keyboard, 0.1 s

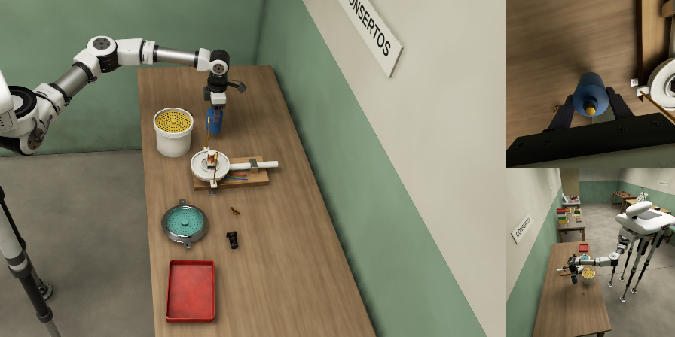R -1 1083 1254, 0 100 1, 20 1 -98, 57. Base. Camera 1200, 9 73 68, 99 -13 0

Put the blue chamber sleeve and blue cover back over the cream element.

> r23 s2 x10
